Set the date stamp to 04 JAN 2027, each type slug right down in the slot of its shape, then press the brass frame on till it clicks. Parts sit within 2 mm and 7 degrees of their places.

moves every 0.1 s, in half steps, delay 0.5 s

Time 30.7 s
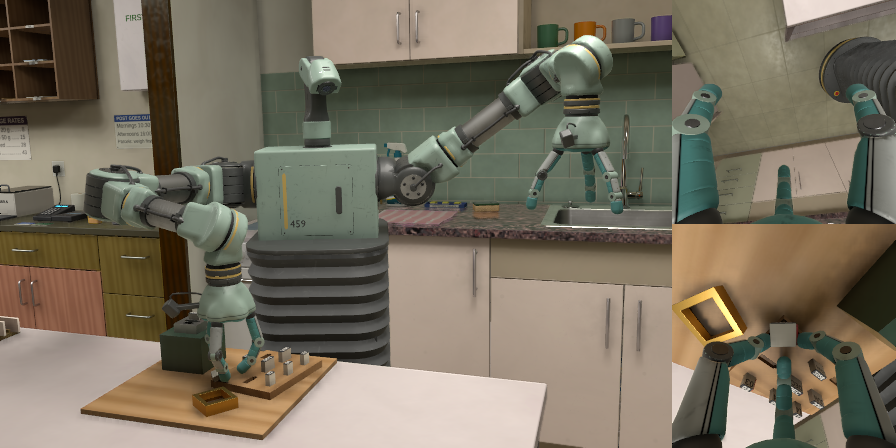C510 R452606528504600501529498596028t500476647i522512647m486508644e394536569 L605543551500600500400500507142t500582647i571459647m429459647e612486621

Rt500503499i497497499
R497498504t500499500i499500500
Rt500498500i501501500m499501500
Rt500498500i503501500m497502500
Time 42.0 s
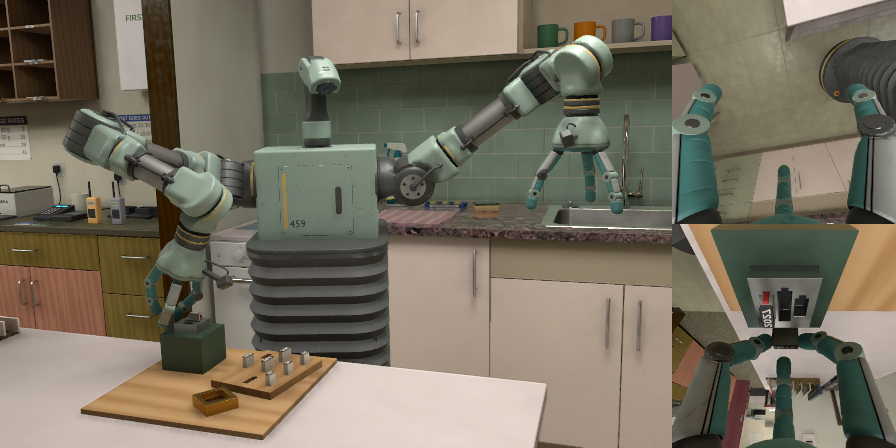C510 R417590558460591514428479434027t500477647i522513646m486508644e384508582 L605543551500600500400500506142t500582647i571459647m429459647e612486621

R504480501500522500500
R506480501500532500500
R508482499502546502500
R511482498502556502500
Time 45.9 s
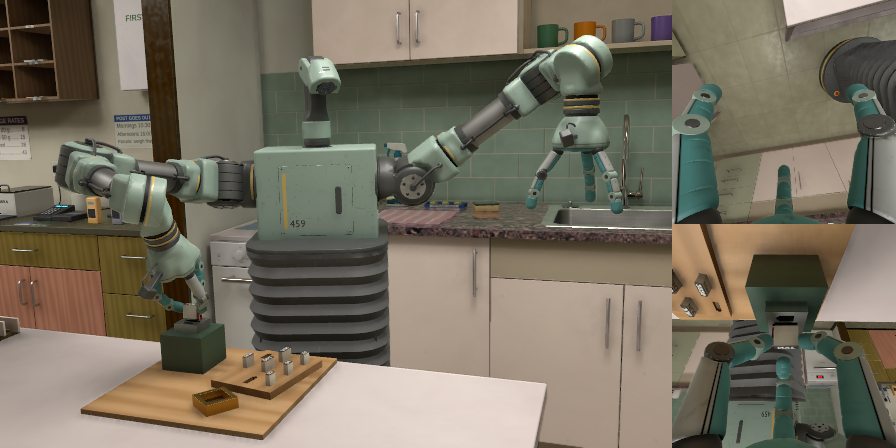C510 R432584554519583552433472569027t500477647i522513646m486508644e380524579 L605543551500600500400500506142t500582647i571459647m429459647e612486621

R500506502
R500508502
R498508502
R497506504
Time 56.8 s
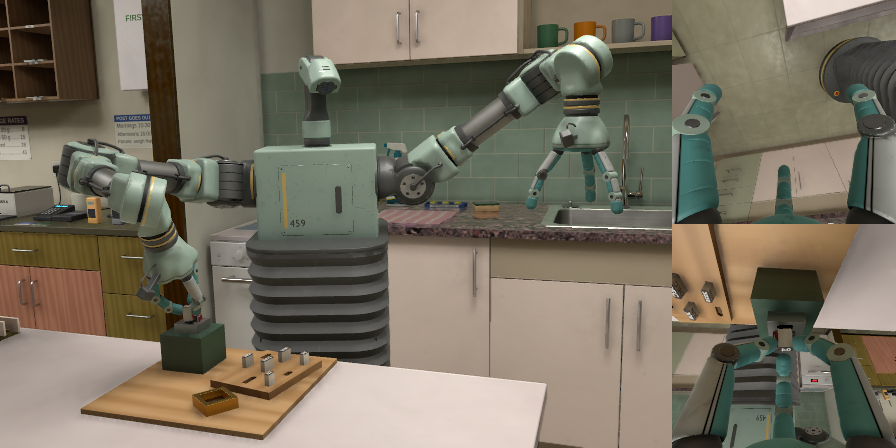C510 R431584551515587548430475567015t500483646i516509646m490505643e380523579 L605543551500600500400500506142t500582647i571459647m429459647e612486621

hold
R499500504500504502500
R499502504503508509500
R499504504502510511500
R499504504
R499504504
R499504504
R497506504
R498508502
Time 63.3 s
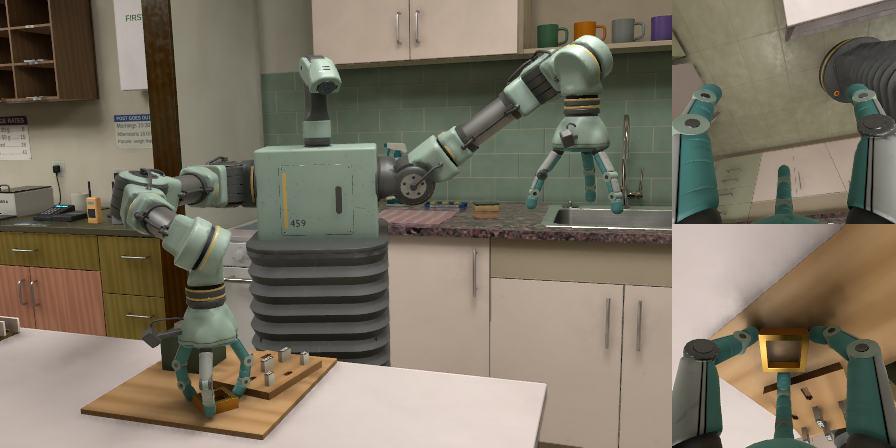C510 R447609505500600500494500600062t500461647i534520647m466519646e408536563 L605543551500600500400500506142t500582647i571459647m429459647e612486621

Rt500529489i467479483m531482484
Ri469476483m525486487
Rt500527489i472473483m518491491
Rt500527489i473472483m515492493
Ri473471483
R497490504i474470483m516493493
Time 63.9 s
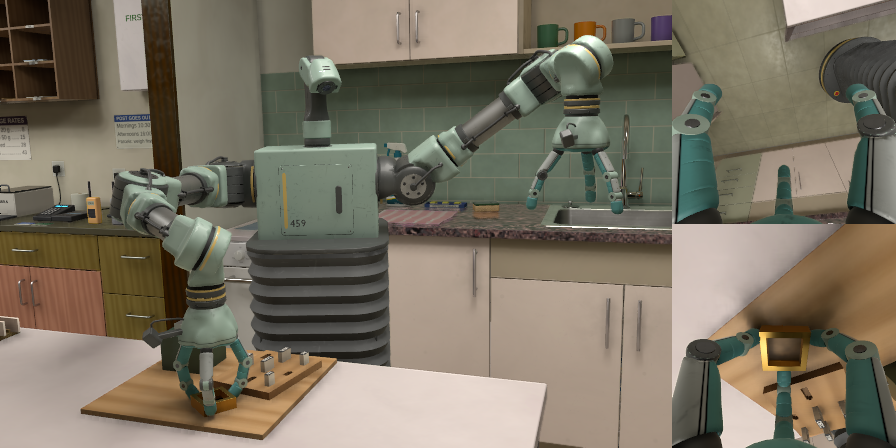C510 R447609505500600500494500600048t500465646i528522645m478512643e408536563 L605543551500600500400500506142t500582647i571459647m429459647e612486621

R497480506i474469483
R494466511500498500500i475469483m515493493
R493454519498494500500
R488440535498486498500t500527489i475469483m513494494
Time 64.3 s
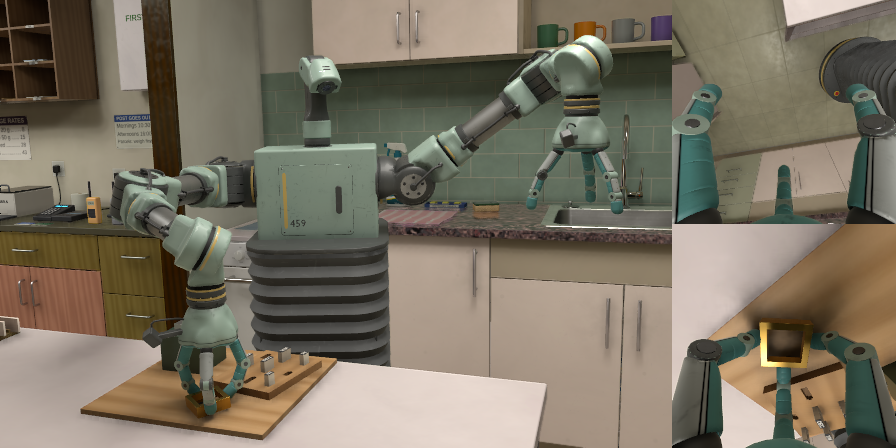C510 R447609505500600500494500600047t500465646i528522645m479511643e408536563 L605543551500600500400500506142t500582647i571459647m429459647e612486621

R483434552499478496500
R474430573501470496500i475468482m512495495
R467430590501464496500
R463434603501462494500i475467482m511495496
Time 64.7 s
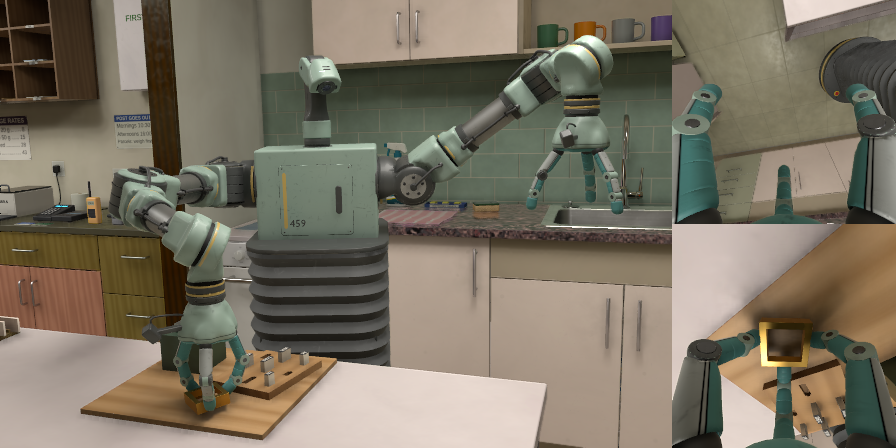C510 R447606506500600500493500600046t500465646i529521646m481512643e406533564 L605543550500600500400500506142t500582647i571459647m429459647e612486621

R461438613501462494500m509495496
R460448617503460494500
R461458613503460494500m508496497
R463470603503462494500
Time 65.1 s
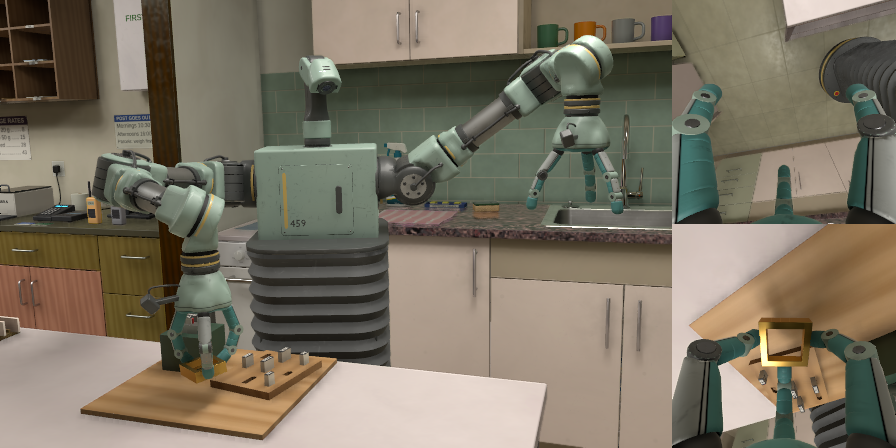C510 R444594516502600500479501598047t500465646i530520646m481512643e394525570 L605543551500600500400500506142t500582647i571459647m429459647e612486621

R467482590503466496500i475467482m507497498
R473494575503472496500
R478504559502480498500
R486510538t501527489i474468481m505496497
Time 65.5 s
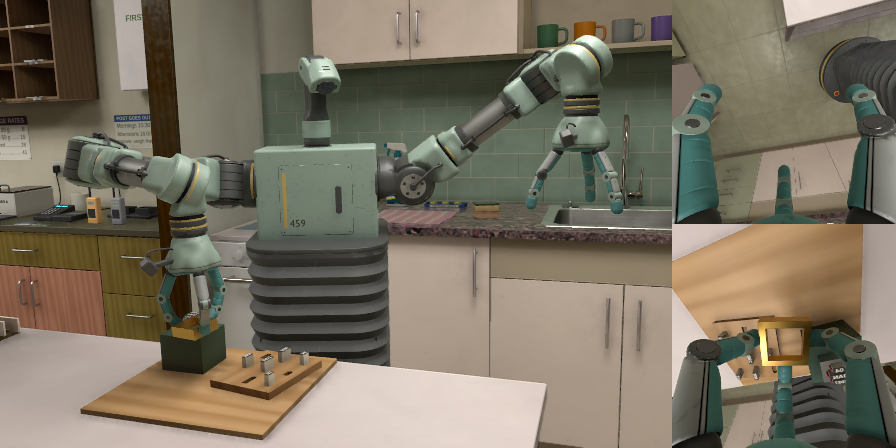C510 R436583538506600501453502588047t500465646i531520646m482512643e378519582 L605543551500600500400500507142t500582647i571459647m429459647e612486621

R492512521
hold
Rt501527489m504496498
hold
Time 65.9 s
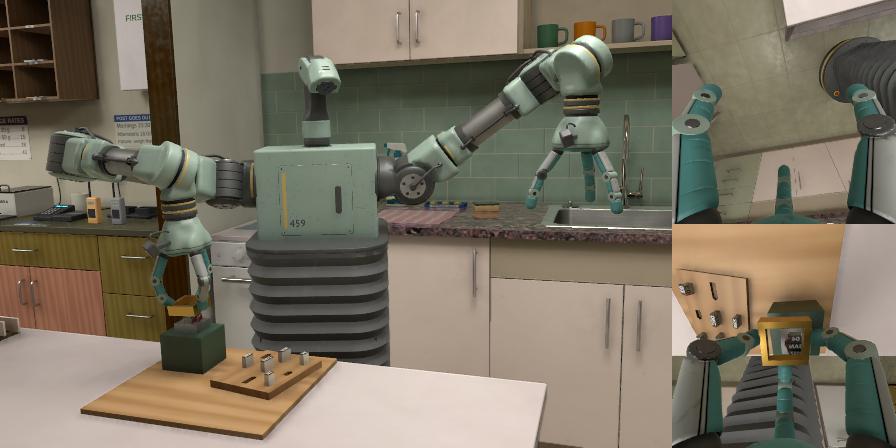C510 R431582552508600503437503578047t500465646i532519646m482513644e369518591 L605543551500600500400500506142t500582647i571459647m429459647e612486621

hold
Rt501528489i473469482m503497499
R497498504500498500500
hold
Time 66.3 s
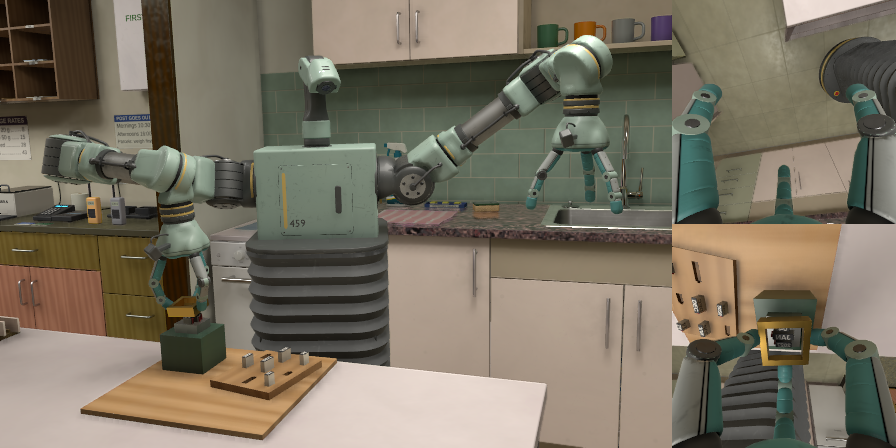C510 R431584555507600503436502577047t500464646i532519646m482512643e368519592 L605543551500600500400500506142t500582647i571459647m429459647e612486621

hold
hold
R500496502
hold
hold
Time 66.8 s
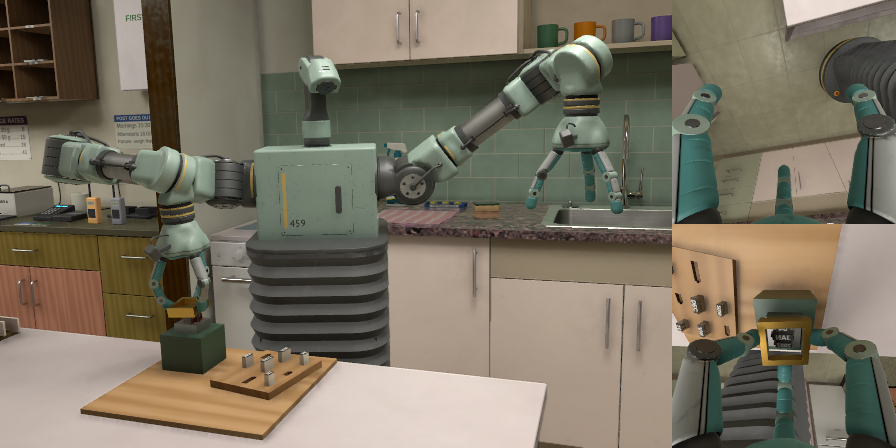C510 R431584555507600504436502577047t500465646i532519646m481512644e368519592 L605543551500600500400500507142t500582647i571459647m429459647e612486621

R499500504498502500500t501528489m502496499
R501504504494504501500
R503508507491506503500
R503508507
R501508504
R499508504
R500508502
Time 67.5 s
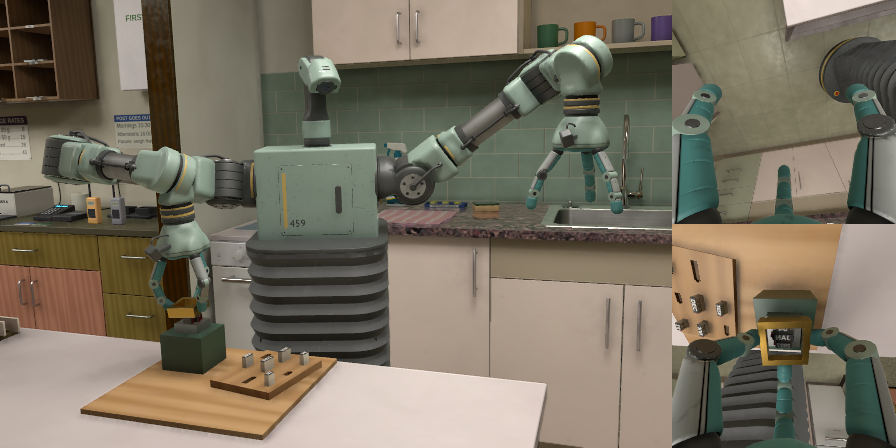C510 R431584555507600503436503577047t500465646i532519646m480511644e367520592 L605543551500600500400500506142t500582647i571459647m429459647e612486621

R500506502
R498506502
R499504504t501528489m503498499
hold
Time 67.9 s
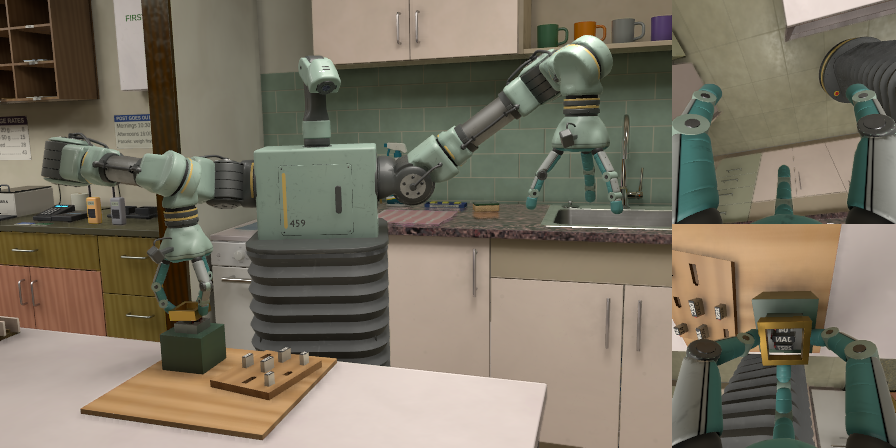C510 R431586556506600500438504578047t500465646i532519646m480511644e367521592 L605543551500600500400500506142t500582647i571459647m429459647e612486621

R501498504
R502498502
R503500505498502502500
R501502504497502506500
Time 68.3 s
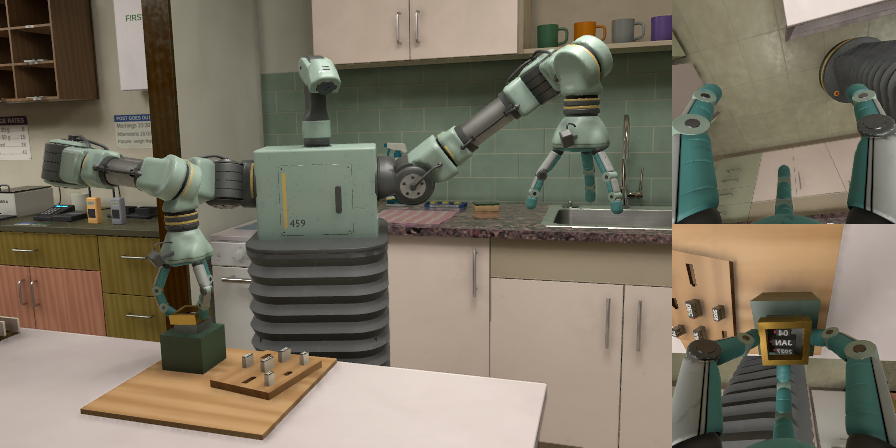C510 R431588555506600500438504578047t500465646i532519646m480511644e367522591 L605543551500600500400500506142t500582647i571459647m429459647e612486621

R501504504497500508500
R500504502496500510500
R502504502494500509500
R500504502495500507500
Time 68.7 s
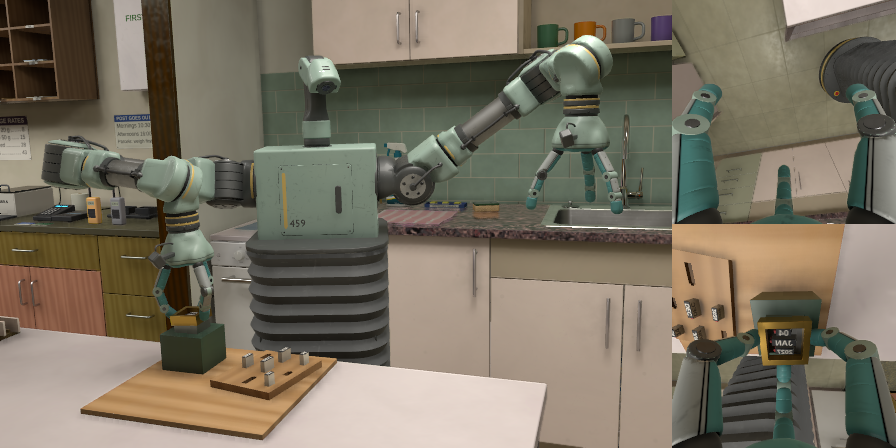C510 R432589556506600500438504578047t500465646i532519646m480511644e367522591 L605543551500600500400500506142t500582647i571459647m429459647e612486621

hold
R497502504500500502500
Rt501528488i473469481m503499499
Rt501528488
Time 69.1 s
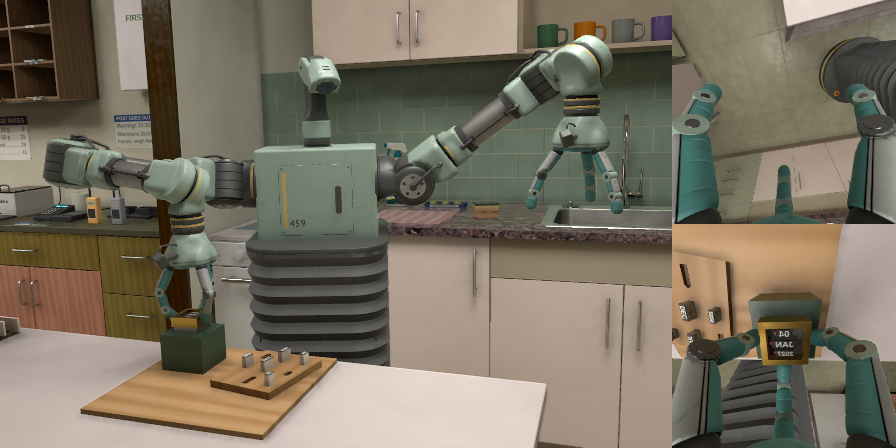C510 R432590556501600497438503579047t500465646i532519646m480511644e369521589 L605543551500600500400500506142t500582647i571459647m429459647e612486621

Rt501528488
Rt501527489
R500504502
R500510502
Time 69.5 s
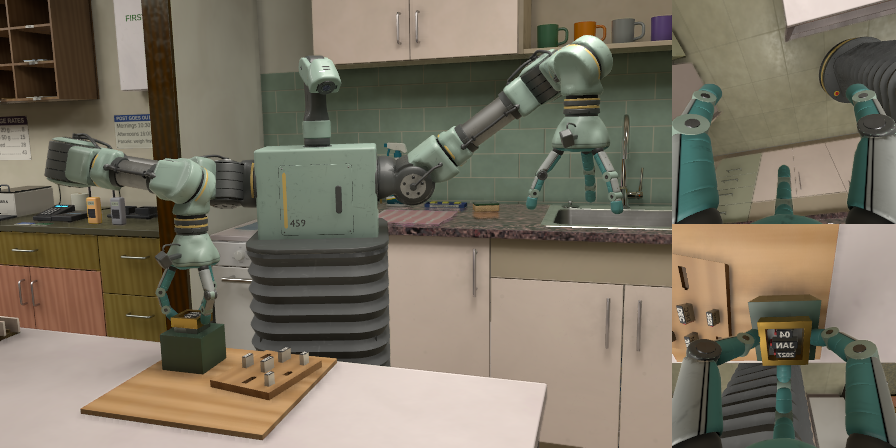C510 R432590556498600496438502579047t500465646i532519646m480511644e370521589 L605543551500600500400500506142t500582647i571459647m429459647e612486621

R500514502
R498518502
R498522502
R497526504
R497530504t500525490i468479485m520488487
R497528504
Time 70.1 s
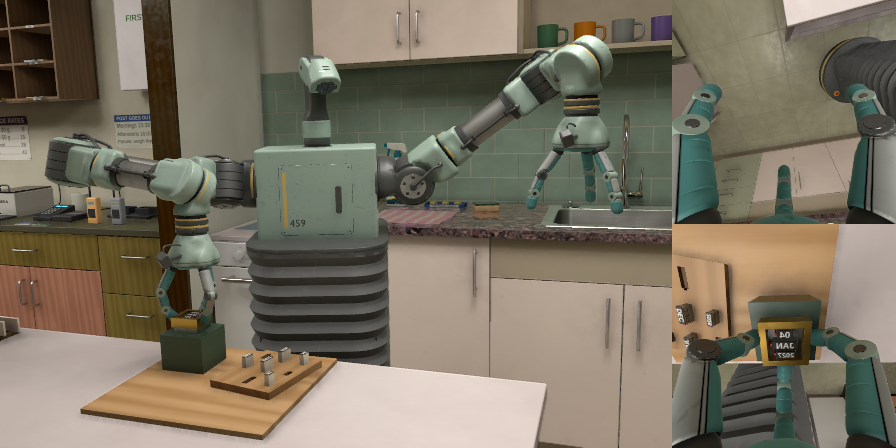C510 R432591556498600496438502579047t500465646i532520646m480512644e370521588 L605543551500600500400500507142t500582647i571459647m429459647e612486621

hold
Ri471475485m514491492
R494506499
R494496499i472473485m513491494
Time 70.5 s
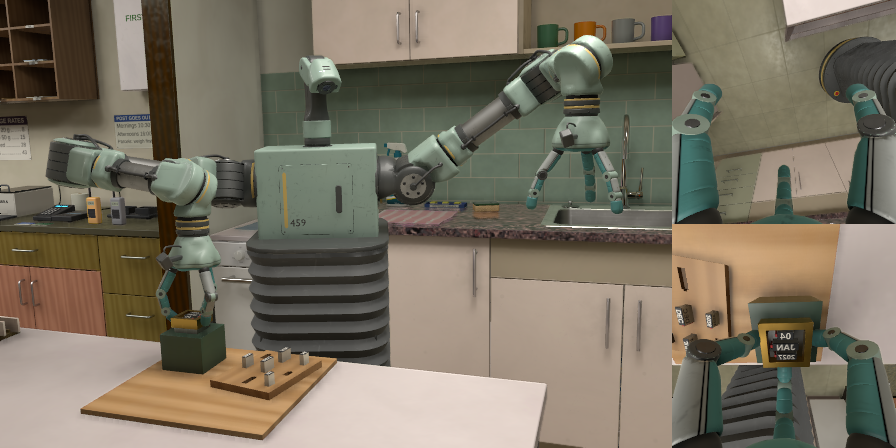C510 R432592556498600495438503579047t500466645i532521645m481512644e370522588 L606543551500600500400500507142t500582647i571459647m429459647e612486621

R494488499
R496482499
R496478499
R498476500t500525490i473472484m514492493
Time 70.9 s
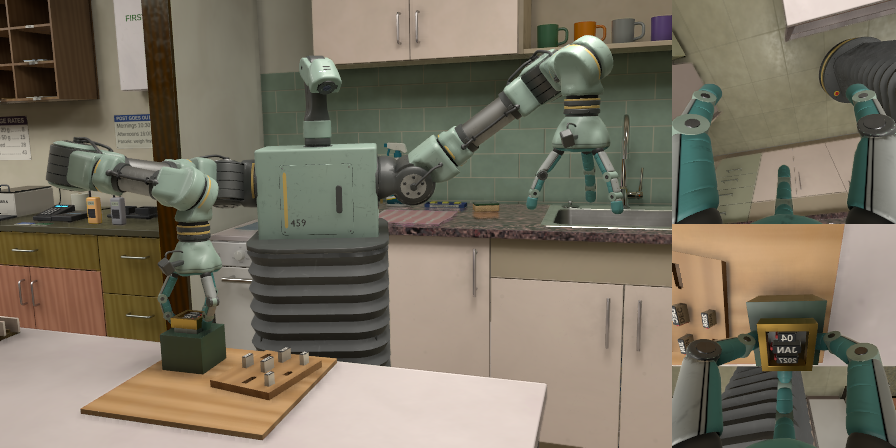C510 R433593556498600495438503578043t500467645i529524645m484510640e370523588 L606543551500600500400500506142t500582647i571459647m429459647e612486621

R498480502
hold
Ri474471484m514493493
hold
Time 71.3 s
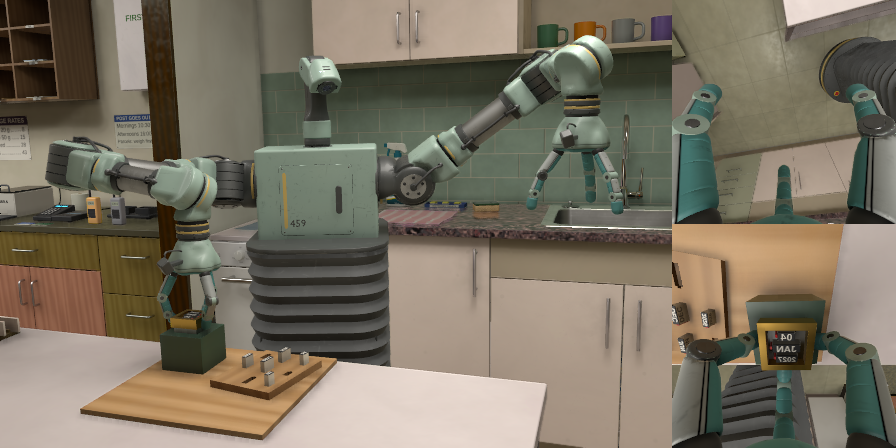C510 R432592556499600497438502578044t500466645i528523646m483510641e370522588 L605543550500600500400500506142t500582647i571459647m429459647e612486621

hold
Rt500526490i474470483m514494493
R499496504500496500500
R499498504500494500500
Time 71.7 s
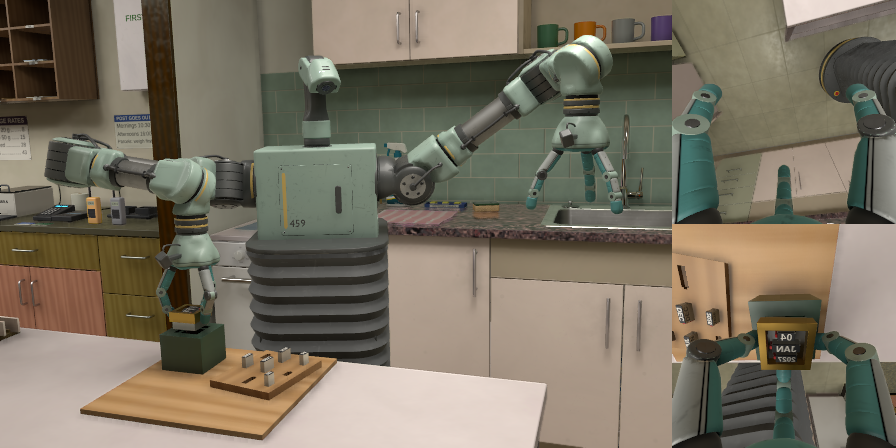C510 R432590556499600496438502579044t500466645i528523646m483509641e370521589 L605543551500600500400500507142t500582647i571459647m429459647e612486621

R499500504500494500500
R499502504500496500500i474470482m512494494
R499502504
R499500504
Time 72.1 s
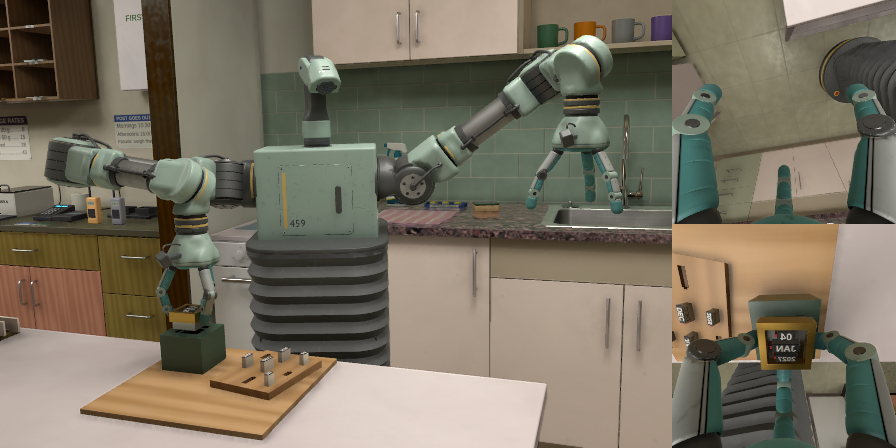C510 R432590556499600496438502579043t500466645i529522646m484510641e370521589 L605543551500600500400500506142t500582647i571459647m429459647e612486621

R499500504i474469483m512495495
R500502502
R500502502
R500502502
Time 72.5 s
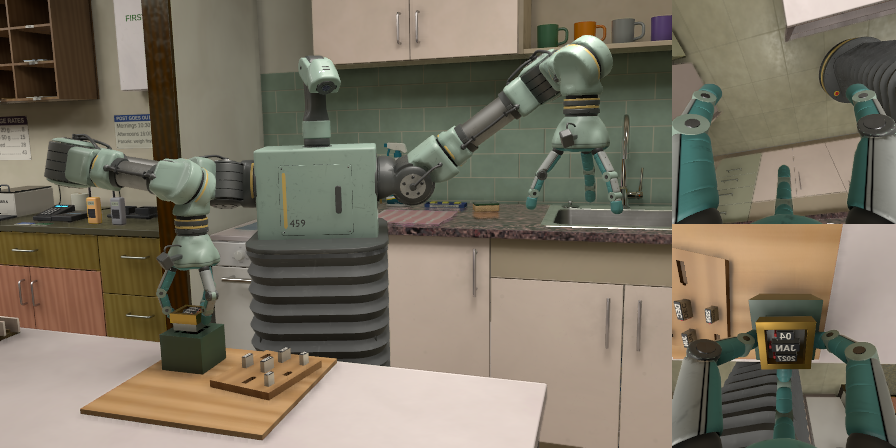C510 R432591556499600497436502576044t500465645i529522646m484509641e370521588 L605543551500600500400500506142t500582647i571459647m429459647e612486621

R500504502
R500506502t500527489i474469482m511495495
R500498502
hold
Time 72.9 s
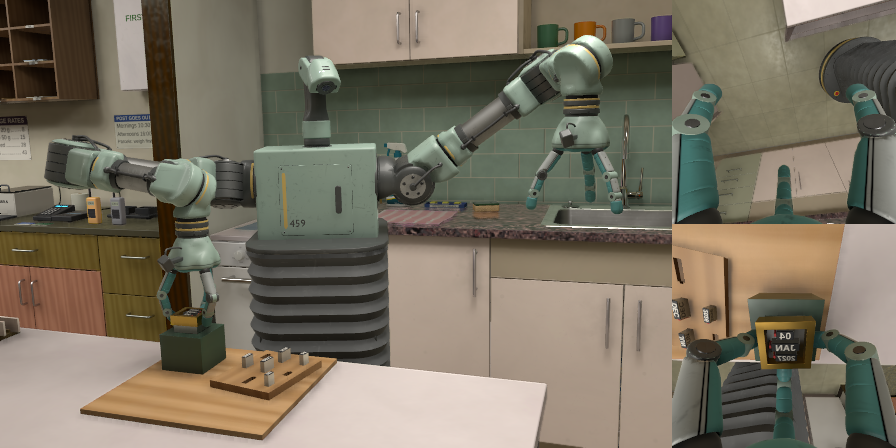C510 R432592556499600497435502576044t500465645i530521646m484510642e370521588 L605543551500600500400500506142t500582647i571459647m429459647e612486621

Rt500526490i474468482m510496496
hold
hold
hold
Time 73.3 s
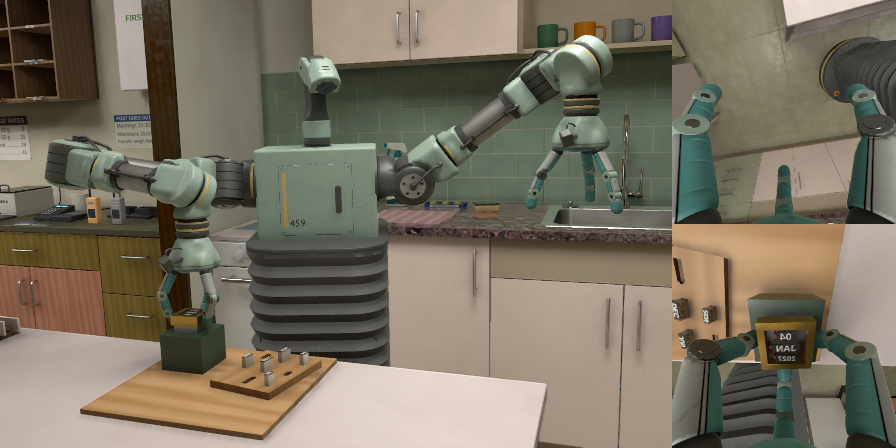C510 R432592556499600496435502576044t500466645i530522646m485510642e370522588 L605543551500600500400500507142t500582647i571459647m429459647e612486621

R500496502500502500500
R499494504i474468481m509496496
R499494504500504500500
R499494504500506500500
Rt500527489m508497497
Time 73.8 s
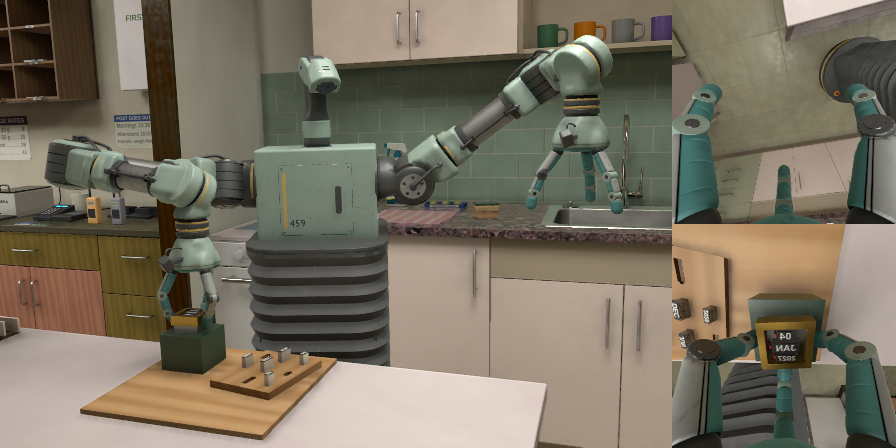C510 R432592556499600497435502576044t500465645i530521646m485510642e370522588 L605543551500600500400500506142t500582647i571459647m429459647e612486621

hold
hold
R500494502500500500500
hold
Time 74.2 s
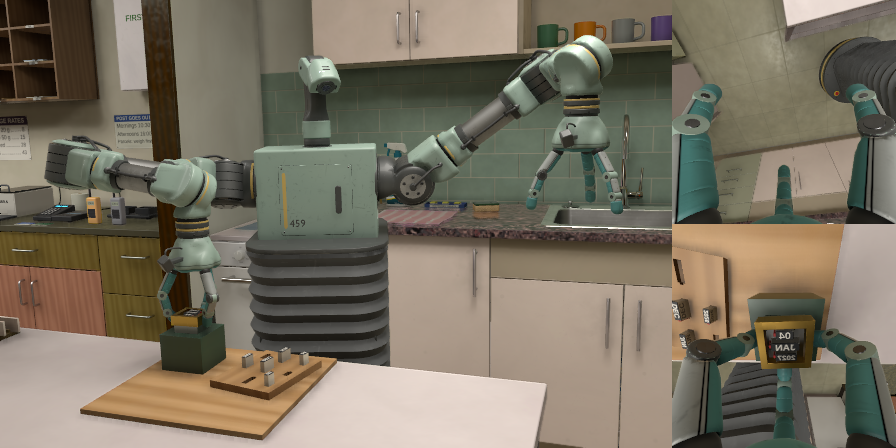C510 R432592556499600497437502578044t500465646i531521646m485510642e370522588 L605543551500600500400500506142t500582647i571459647m429459647e612486621

hold
Ri474467481m507497497
hold
hold
hold
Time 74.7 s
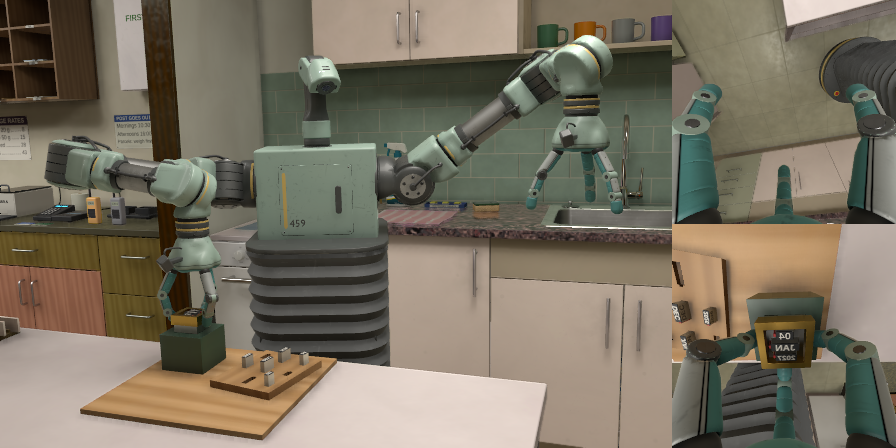C510 R433591557499600497438501579044t500465646i531521646m485510642e370522588 L605543551500600500400500506142t500582647i571459647m429459647e612486621

R498496502500502498500
Ri474467480m506497497
hold
R497498504
R497500504
Rm505497498
R498502502
R498504502
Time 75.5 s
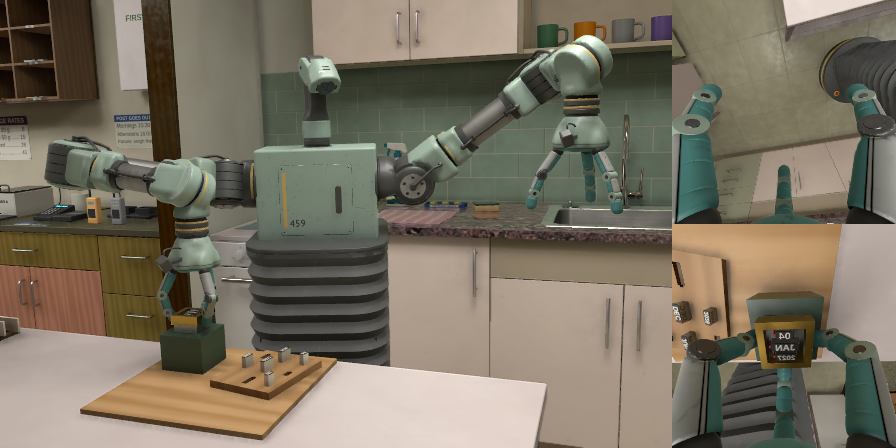C510 R432591556500600498439501579044t500465646i531520646m485510642e370522588 L605543551500600500400500506142t500582647i571459647m429459647e612486621

hold
R498498502
hold
hold
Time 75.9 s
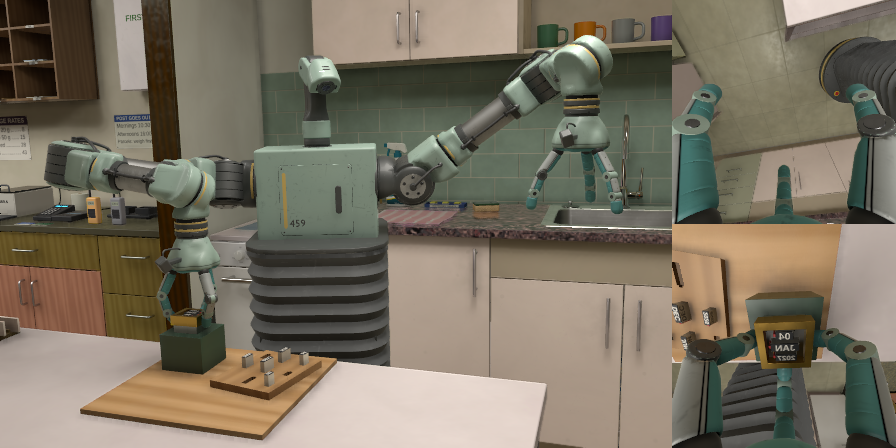C510 R432592557500600498439502579044t500465646i531520646m484510643e370522588 L605543551500600500400500506142t500582647i571459647m429459647e612486621

hold
hold
hold
hold
R498496502500502500500
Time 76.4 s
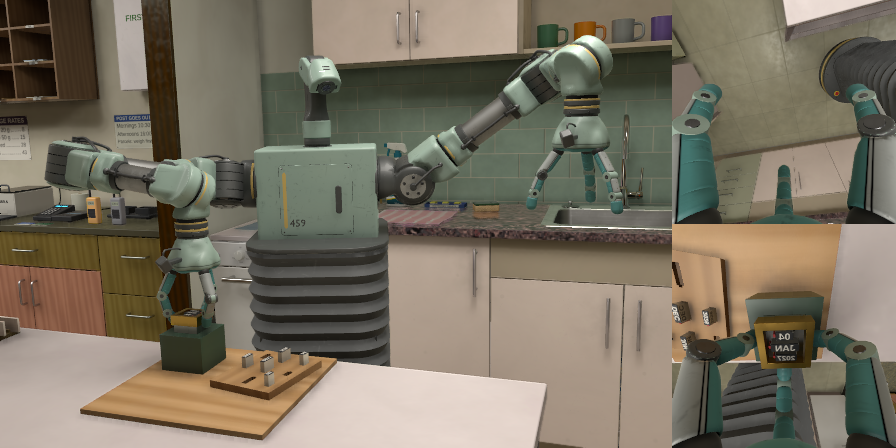C510 R432592557500600498439502579044t500465646i531520646m484510643e370522588 L605543551500600500400500507142t500582647i571459647m429459647e612486621

R499496504i473468480m504497498
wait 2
R499498504
R499498504500500500500
hold
R500500502
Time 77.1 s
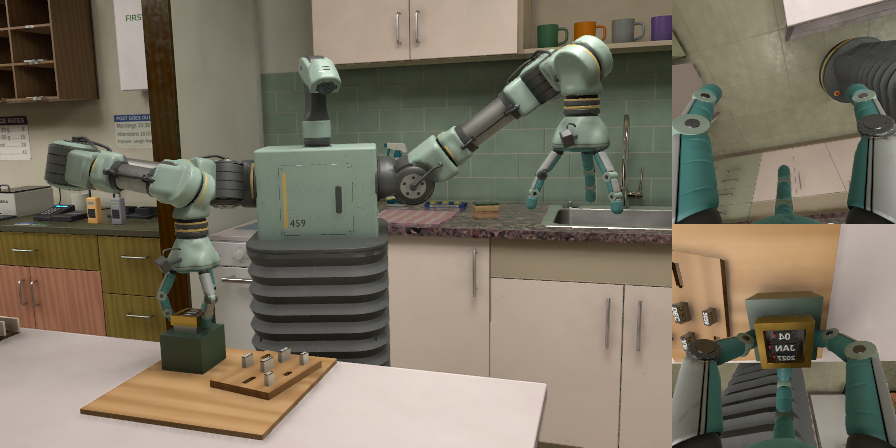C510 R432592557499600498439501580044t500465646i531520646m484509643e370522588 L605543551500600500400500506142t500582647i571459647m429459647e612486621

R500500502
R500500502
hold
Rm503498499
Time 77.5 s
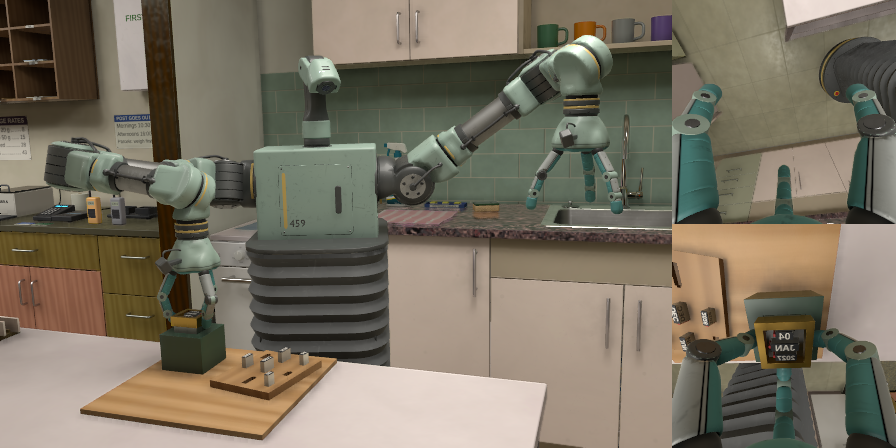C510 R432592557500600498439501580044t500465646i531520646m484509643e370522588 L605543551500600500400500506142t500582647i571459647m429459647e612486621

hold
hold
R499500504t500514496i484483493m502499500
Rt500499500i499500500m501500500
Rt500498500i501500500m499501500
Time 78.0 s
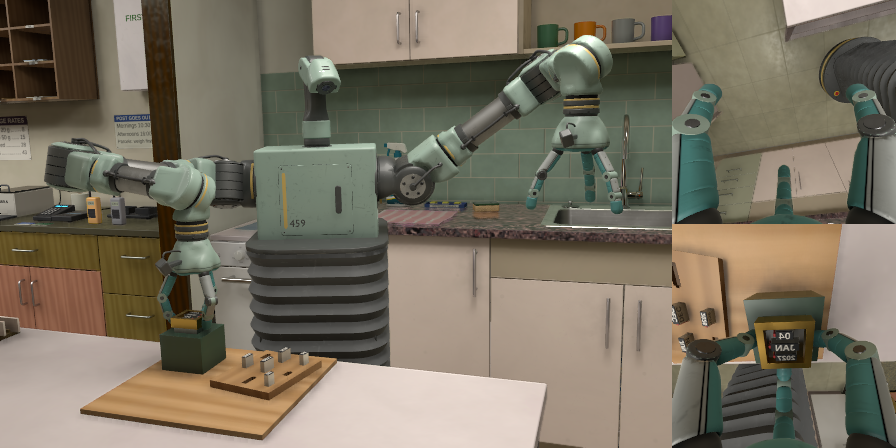C510 R432593557500600498439501580045t500465646i531521646m484510643e370523588 L605543551500600500400500506142t500582647i571459647m429459647e612486621

Rt500498500i502501500m498501500
R498500502t500497500i503501500m496502500
Rt500492500i507502500m488507501
Rt500486501i512504501m479512503
Rt500491501i508502501m480511503
Rt500497500i503500500m486508502
Rt500501500
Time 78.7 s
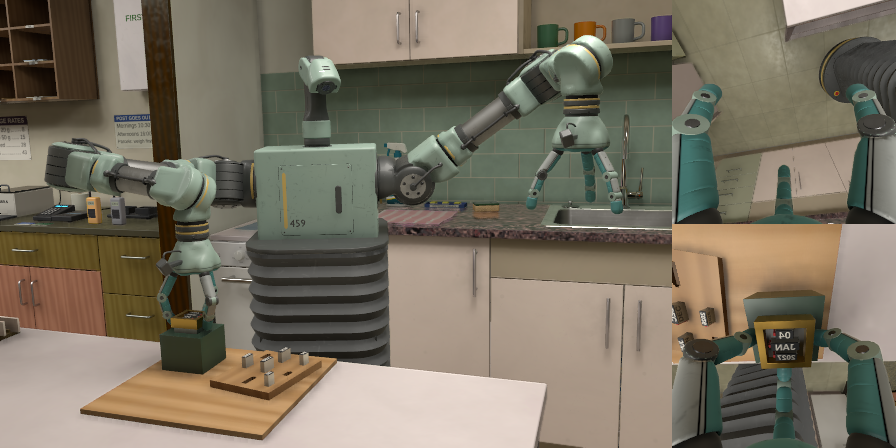C510 R432593557499600498439501580051t500461646i533523646m482511643e370523588 L605543551500600500400500506142t500582647i571459647m429459647e612486621

Rm497502500
hold
hold
Rm499500500
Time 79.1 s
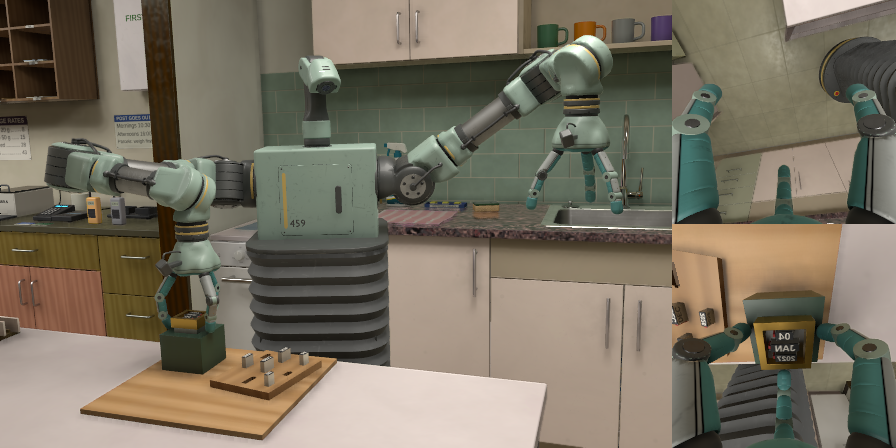C510 R432593557499600498439501580080t500450647i543525647m461523646e370523588 L605543551500600500400500506142t500582647i571459647m429459647e612486621

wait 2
R500494502
R500486502
R498474502
R498458502
R496442499
R497428495
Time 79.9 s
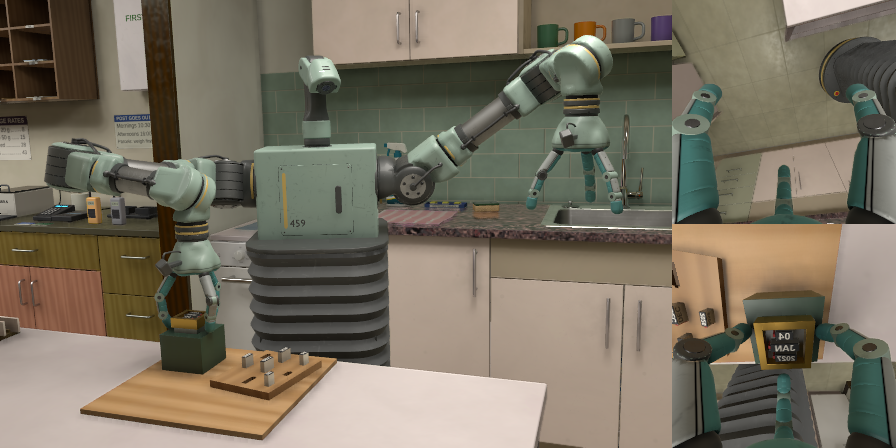C510 R432593557499600498439501580081t500451647i542524647m458524647e370523588 L605543551500600500400500506142t500582647i571459647m429459647e612486621

R495424493
R494426489
R494436489
R492448487
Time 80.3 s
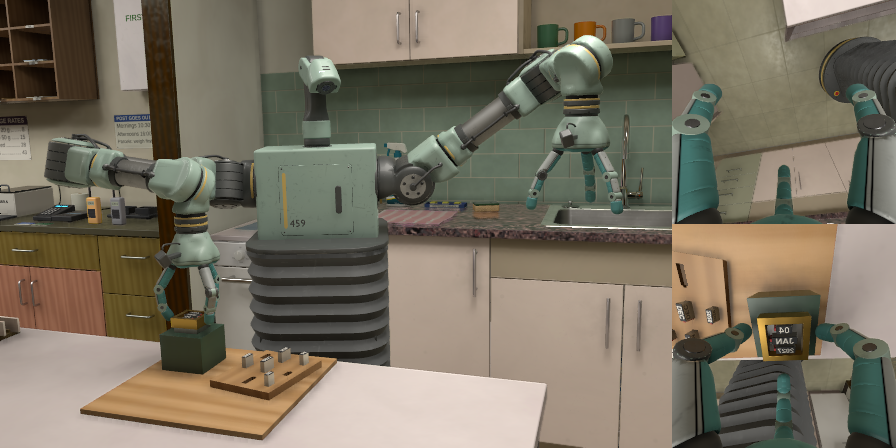C510 R432587557500600498439501580081t500451647i542524647m458524647e370519589 L605543551500600500400500506142t500582647i571459647m429459647e612486621

R494460489
R493472491
R495484495
hold
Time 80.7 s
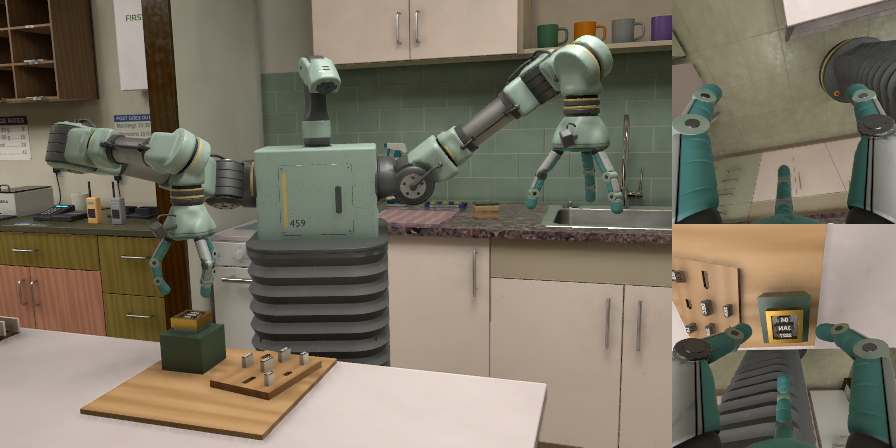C510 R431573554500600498439501580081t500451647i542524647m458524647e371512591 L605543551500600500400500506142t500582647i571459647m429459647e612486621

hold
hold
hold
hold
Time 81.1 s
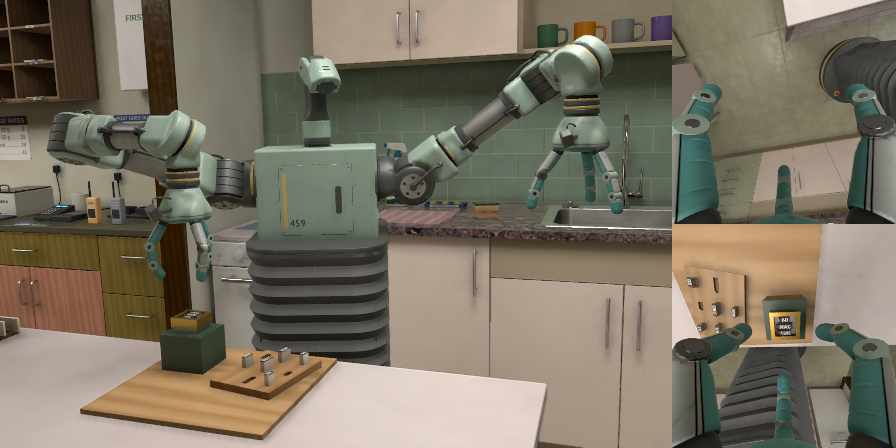C510 R431568552500600498439501580081t500451647i542524647m458524647e372509592 L605543551500600500400500506142t500582647i571459647m429459647e612486621

hold
hold
hold
hold
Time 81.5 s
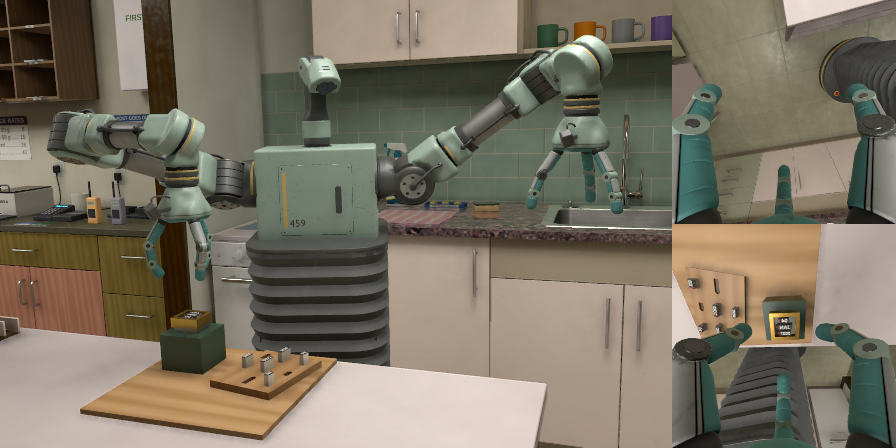C510 R430568552499600498439501580081t500451647i542524647m458524647e372509592 L605543551500600500400500506142t500582647i571459647m429459647e612486621

hold
hold
hold
hold
